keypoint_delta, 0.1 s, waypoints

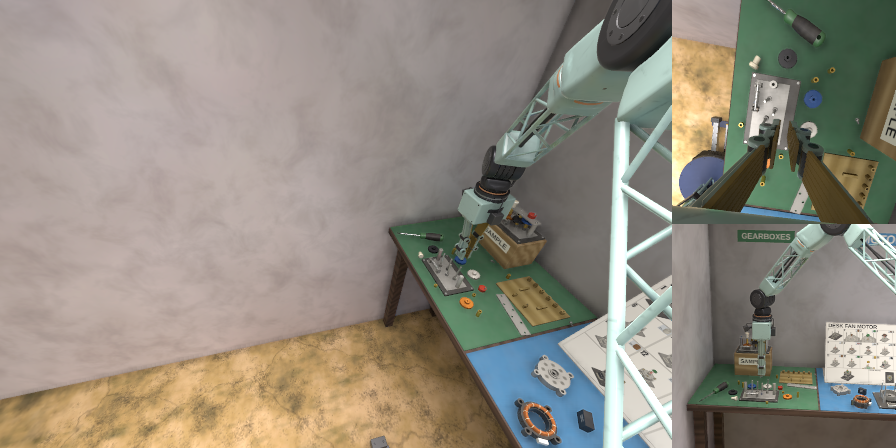R 451 657 651, 0 100 1, 97 0 25, 14. Camera 1598, 0 63 77, 100 0 0

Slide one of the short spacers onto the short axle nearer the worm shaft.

R540550420493500498507500502
